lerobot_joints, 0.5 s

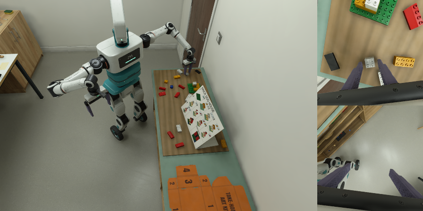R joints 69 88 -39 122 -74 115 -143, 304 -403 333, 0 0 -100, 0 -100 0, 128. L joints 81 95 -110 89 -89 62 -21, 300 600 46, 0 0 -100, -25 -97 0, 49. Torso joints 388. Base. Camera 1095 -690 1336, -42 46 -78, 71 70 3
{"right_j1.pos": 68.8, "right_j2.pos": 87.9, "right_j3.pos": -39.3, "right_j4.pos": 122.0, "right_j5.pos": -74.0, "right_j6.pos": 115.2, "right_j7.pos": -142.6, "right_grip.pos": 100, "left_j1.pos": 80.9, "left_j2.pos": 95.0, "left_j3.pos": -109.6, "left_j4.pos": 89.3, "left_j5.pos": -88.8, "left_j6.pos": 61.5, "left_j7.pos": -20.8, "left_grip.pos": 39, "t1.pos": 388.4, "forward.pos": 0.0, "left.pos": 0.0, "turn_left.pos": 0.0}

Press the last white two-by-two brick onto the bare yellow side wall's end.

{"right_j1.pos": 68.8, "right_j2.pos": 87.9, "right_j3.pos": -39.3, "right_j4.pos": 122.0, "right_j5.pos": -74.0, "right_j6.pos": 115.2, "right_j7.pos": -142.6, "right_grip.pos": 100, "left_j1.pos": 79.0, "left_j2.pos": 93.0, "left_j3.pos": -111.2, "left_j4.pos": 87.3, "left_j5.pos": -87.7, "left_j6.pos": 58.2, "left_j7.pos": -21.5, "left_grip.pos": 7, "t1.pos": 388.4, "forward.pos": 0.1, "left.pos": 0.0, "turn_left.pos": 0.0}
